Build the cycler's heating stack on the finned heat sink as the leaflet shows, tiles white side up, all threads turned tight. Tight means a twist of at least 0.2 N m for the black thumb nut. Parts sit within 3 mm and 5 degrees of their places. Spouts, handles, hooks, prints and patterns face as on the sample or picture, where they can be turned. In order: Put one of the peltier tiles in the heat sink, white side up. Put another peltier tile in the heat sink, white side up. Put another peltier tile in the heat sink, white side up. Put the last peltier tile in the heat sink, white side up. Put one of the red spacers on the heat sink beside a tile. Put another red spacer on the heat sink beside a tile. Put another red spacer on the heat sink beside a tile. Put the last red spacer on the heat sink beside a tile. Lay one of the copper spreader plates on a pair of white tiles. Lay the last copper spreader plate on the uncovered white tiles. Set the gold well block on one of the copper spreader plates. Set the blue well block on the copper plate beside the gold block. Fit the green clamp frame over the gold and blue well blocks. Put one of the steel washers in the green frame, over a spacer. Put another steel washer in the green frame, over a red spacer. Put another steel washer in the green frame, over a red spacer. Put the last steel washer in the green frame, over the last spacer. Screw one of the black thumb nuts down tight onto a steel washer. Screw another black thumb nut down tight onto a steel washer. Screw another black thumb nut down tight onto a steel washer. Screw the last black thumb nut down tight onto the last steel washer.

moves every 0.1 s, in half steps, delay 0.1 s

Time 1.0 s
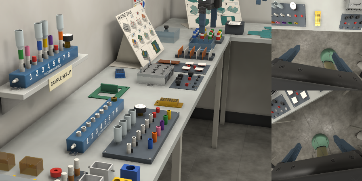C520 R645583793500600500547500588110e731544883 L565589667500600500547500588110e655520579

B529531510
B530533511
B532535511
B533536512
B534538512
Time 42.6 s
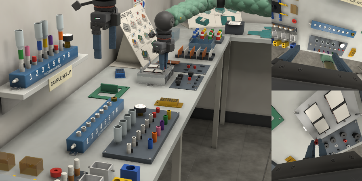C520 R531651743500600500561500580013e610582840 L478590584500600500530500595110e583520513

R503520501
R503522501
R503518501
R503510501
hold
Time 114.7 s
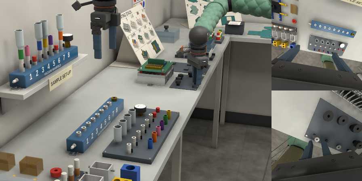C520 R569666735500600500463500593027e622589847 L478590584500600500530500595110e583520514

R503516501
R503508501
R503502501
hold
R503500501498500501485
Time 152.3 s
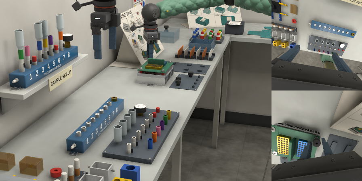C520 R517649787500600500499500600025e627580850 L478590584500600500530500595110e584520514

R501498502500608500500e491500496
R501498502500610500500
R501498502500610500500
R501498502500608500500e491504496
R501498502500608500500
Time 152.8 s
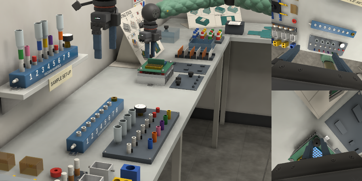C520 R517649787500600500585500553024e626580850 L478590584500600500530500595110e583520514

R501498502500608500500e491502496
R501498502500610500500
R501498502500606500500e487498493
R503498501500608500500
R503498501500610500500
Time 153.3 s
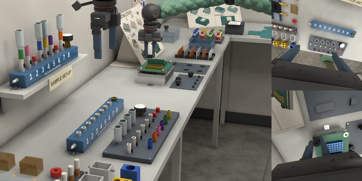C520 R517649787500600500589500455024e626579850 L478590584500600500530500595110e583520514

R503498501500608500500
R503498501500606500500e487498493
R503498501500610500500
R503498501500610500500
R503498501500608500500
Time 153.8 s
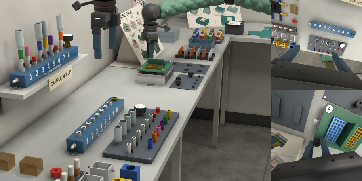C520 R517649787500600500507500400024e626579850 L478590584500600500530500595110e583520514

R503498501500608500500e487500493
R503498501500608500500
R503498501500610500500
R503498501500608500500e487498493
R503498501500608500500
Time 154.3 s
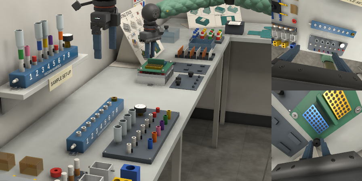C520 R517649787500600500419500442024e626578850 L478590584500600500530500595110e583520514

R503498501500610500500
R503498501500608500500
R503498501500606500500e491500496
R503498501500606500500
R503498501500604500500
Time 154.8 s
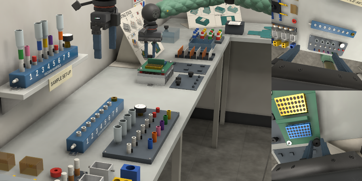C520 R517649787500600500408500540024e626578850 L478590584500600500530500595110e583519514

R503498501500562500500
R503498501500522500500
hold
hold
R503498501500454500510e487498493
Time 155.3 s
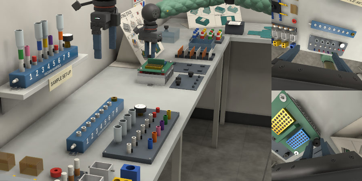C520 R517649787500600500423500564024e626578850 L478590584500600500530500595110e583520514

R503498501500408500500
R503498501500394500500
R501498502500392500500
R501496502500392500500e491504496
R503496501500392500500
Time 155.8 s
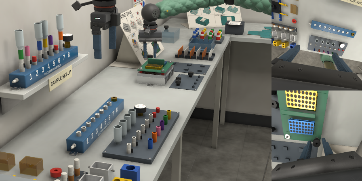C520 R517649787500600500403500475034e626579849 L478590584500600500530500595110e583520514

R503496501500390500500e491504496
R503498501498392501500
R503498501498392501500e491506496
R504500503500394500500
R503498501501392502500
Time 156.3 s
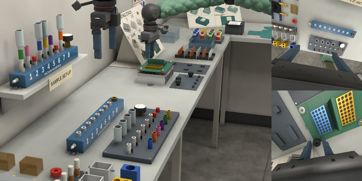C520 R517649787500600500472500404034e626579850 L478590584500600500530500595110e583519514

R503498501501392502500e487502493
R503496501500392500500
R503496501500390500500
R503498501500392500500e491506496
R503498501500392500500
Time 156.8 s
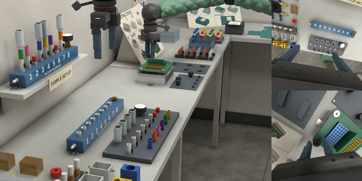C520 R517649787500600500567500426034e627579850 L478590584500600500530500595110e583520514

R501498502500390500500
R501498502500392500500e491504496
R503498501500390500500
R503496501500392500500
R503498501500394500500e487502493
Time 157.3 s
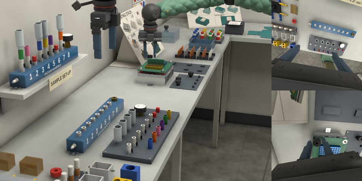C520 R517649787500600500598500520034e627580850 L478590584500600500530500595110e583520514

R503498501500392500500
R503496501500390500500
R504496503500390500500
R504498503500392500500e491502496
R503498501500392500500
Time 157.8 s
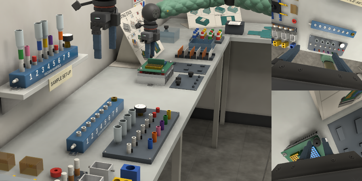C520 R517649787500600500533500594034e627580850 L478590584500600500530500595110e584520514

R502498499500392500500
R503500501500408500481
R501498502500484500500e487500493
R503496501500564500500
R503496501500600500500
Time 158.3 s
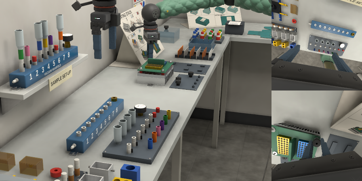C520 R517649787500600500498500600025e627580850 L478590584500600500530500595110e584520514

R503496501500610500500e491502496
R503496501500610500500
R503496501500610500500
R503496501500610500500e487498493
R503496501500608500500
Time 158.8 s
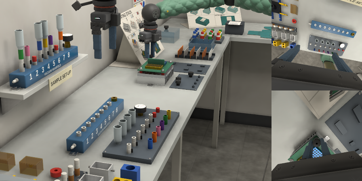C520 R517649787500600500585500553025e627579850 L478590584500600500530500595110e584520514

R503496501500608500500
R503496501500610500500
R503496501500608500500e487498493
R503496501500610500500
R503496501500608500500
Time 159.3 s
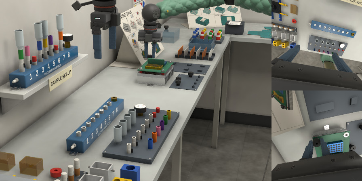C520 R517649787500600500589500454025e627579850 L478590584500600500530500595110e584520514

R503496501500608500500
R501496502500610500500e485500493
R501496502500610500500
R501496502500608500500
R501496502500610500500e487500493
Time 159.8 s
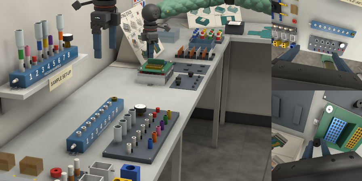C520 R517649787500600500507500400025e626579850 L478590584500600500530500595110e583520514

R501496502500608500500
R501496502500606500500
R501496502501606502500
R501496502501608502500e487498493
R501496502500608500500
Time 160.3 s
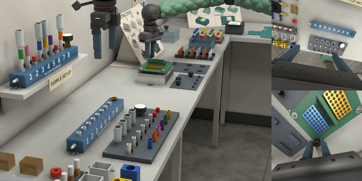C520 R517649787500600500419500442025e626579850 L478590584500600500530500595110e583520514

R501496502500610500500
R501496502500608500500e491500496
R501496502500610500500
R501496502500610500500
R501496502500602500500
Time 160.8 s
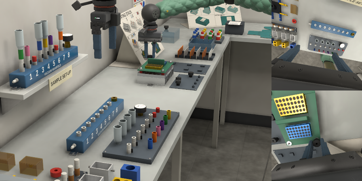C520 R517649787500600500408500540025e626578850 L478590584500600500530500595110e583520514

R503496501500564500500e487498493
R503496501500520500500
hold
hold
R503496501500454500510
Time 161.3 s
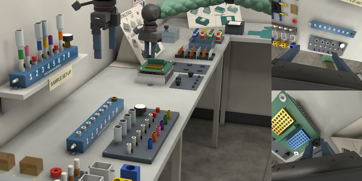C520 R517649787500600500423500564025e626578849 L478590584500600500530500595110e583520514

R503496501500408500509
R503496501500394500500e491504496
R502498504500394500500
R501498502500392500500
R503498501500392500500e491504496
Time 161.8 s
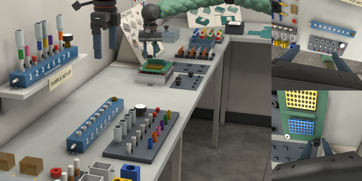C520 R517649787500600500403500476034e626579849 L478590584500600500530500595110e583520514

R503498501500390500500
R503498501500392500500
R503498501498390501500e491508496
R504498503498390501500
R504498503501392502500
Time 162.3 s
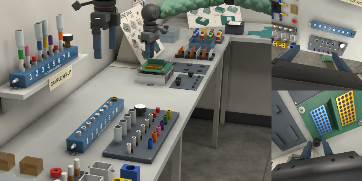C520 R517649787500600500472500404034e626579850 L478590584500600500530500595110e583519514

R503498501501392502500e487500493
R503496501500392500500
R503496501500392500500
R503498501500392500500
R503498501500392500500e491504496
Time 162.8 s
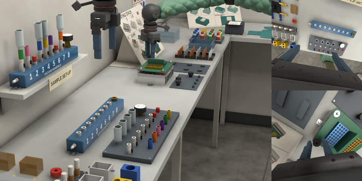C520 R517649787500600500568500426034e627580850 L478590584500600500530500595110e583520514

R503498501500392500500
R503496501500390500500
R503498501500394500500e491504496
R501498502500392500500
R501498502500392500500
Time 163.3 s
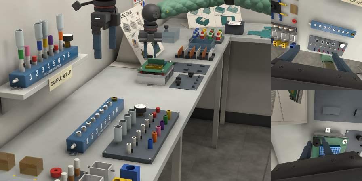C520 R517649787500600500598500519034e627579850 L478590584500600500530500595110e583519514

R503498501500390500500e487504493
R503496501500392500500
R503496501500392500500
R503496501500392500500e491504496
R503498501500392500500
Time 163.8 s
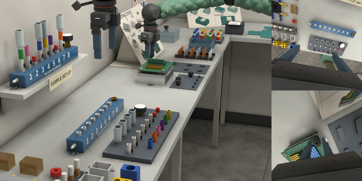C520 R517649787500600500535500594034e627580850 L478590584500600500530500595110e584520514

R503498501500390500500
R503498501500408500482e485504493
R503498501500482500500
R503498501500562500500
R503500501500600500500e487502493
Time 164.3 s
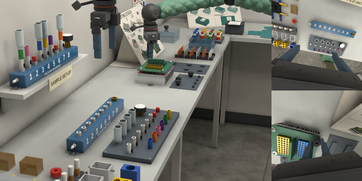C520 R517649787500600500498500600025e626580850 L478590584500600500530500595110e583519514

R503500501500606500500
R503500501500608500500
R503500501500606500500
R503500501500606500500e491502496
R503500501500606500500
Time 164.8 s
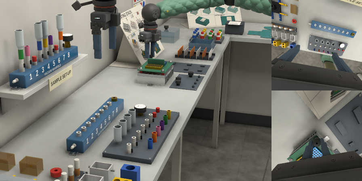C520 R517649787500600500583500555025e627580850 L478590584500600500530500595110e583520514

R503500501500604500500
R503500501500604500500e491502496
R503500501500606500500
R503500501500606500500
R503500501500606500500e487500493
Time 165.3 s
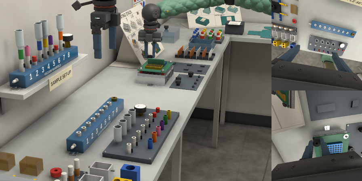C520 R517649787500600500592500460025e627580850 L478590584500600500530500595110e583519514

R502500499500604500500
R500500500500604500500
R500500500498606501500
R501500502498606501500e491504496
R501500502500608500500
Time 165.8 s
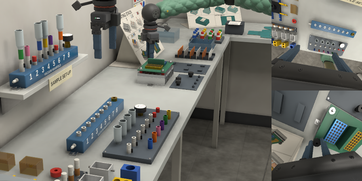C520 R517649787500600500517500402025e626579850 L478590584500600500530500595110e583520514

R501500502500608500500
R503500501500606500500e487500493
R504498500500590500500
R504498500500572500500
R504498500500568500500
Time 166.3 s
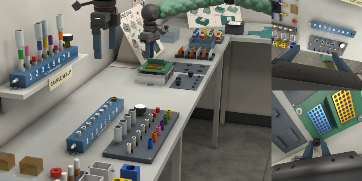C520 R517649787500600500436500424025e626579850 L478590584500600500530500595110e583520514

R503498501500564500500
R503498501501540502500
hold
R503498501500502500500
hold
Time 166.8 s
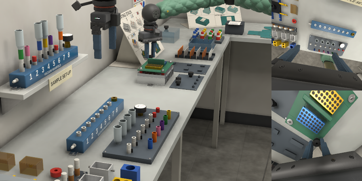C520 R517649787500600500416500446024e626579850 L478590584500600500530500595110e583520514

R503498501500504500500
R503498501500524500500
R503498501500546500500e487498493
R501498502500556500500
R501498502500554500500
R503498501498534501500
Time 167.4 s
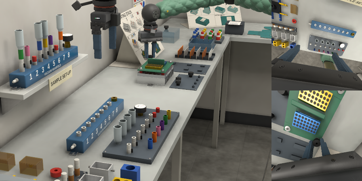C520 R517649787500600501403500476024e626578849 L478590584500600500530500595110e583520514

R503498501498514501500
hold
hold
R503498501500504500510
hold
hold
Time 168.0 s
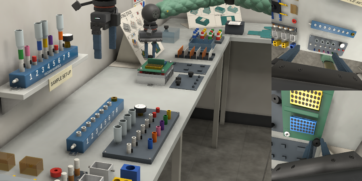C520 R517649787500600500401500486025e626579850 L478590584500600500530500595110e583520514

hold
R503496501500476500500
R503494501500430500500e487498493
R503494501500402500500
R503494501500392500500
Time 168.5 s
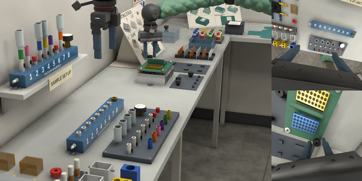C520 R517649787500600500411500454034e626578850 L478590584500600500530500595110e583520514

R503494501500390500500
R501494502500390500500e491502496
R501494502498388501500
R503494501498390501500
R503496501500388500500e491504496
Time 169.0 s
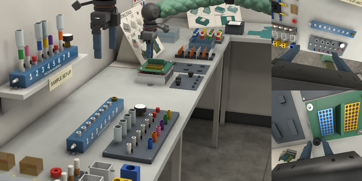C520 R517648787500600500495500400034e627579850 L478590584500600500530500595110e583520514

R503494501501392502500
R503492501500390500500
R504494503500390500500e487502493
R503490501500414500500
R505484497500456500500
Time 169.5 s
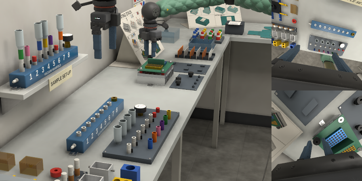C520 R517647787500600500582500443034e627578850 L478590584500600500530500595110e584520514

R513480491500480500504
R522480481498482501500
R529480473498474501500
R534484466500468500500
R537488464500466500500
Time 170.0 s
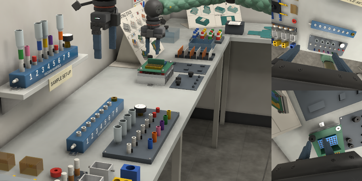C520 R522642782499600500594500467038e628577850 L478590584500600500530500595110e584520514

R539490463500464500500
R537490464500464500500
R537492464499464498500e491498496
R539496463499464498500e491498496
R539498463500464500500e490496494
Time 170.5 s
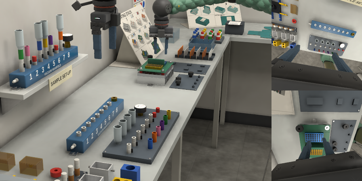C520 R531640771500600500600500501038e629576851 L478589584500600500530500595110e583519514

R539500463500464500500e491504496
R537498464500466500500e491504496
R537504464500466500500
R537508464499464498500
R536512462499464498500
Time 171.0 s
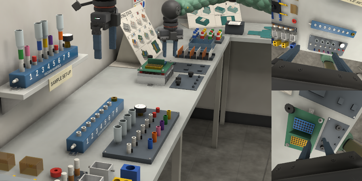C520 R541642760500600501594500534038e629576851 L478590584500600500530500595110e583520514

R536520462498464501500
R534532466498468501500
R532546471500472500500
R523554480500480500500e482522492
R511554492
